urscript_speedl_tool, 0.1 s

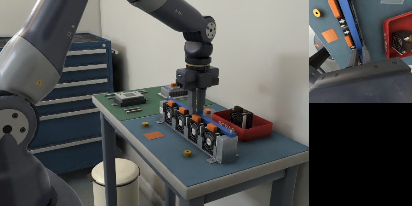R 117 302 819, 0 100 -1, 90 0 44, 15. Base. Camera 382, 0 32 95, 100 0 0

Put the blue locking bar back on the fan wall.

speedl(in_tool([0.000, 0.000, 0.000, 0.00, 0.00, 0.00]), a=5)
rq_move(192)
set_base([0.000, 0.000, 0.00])
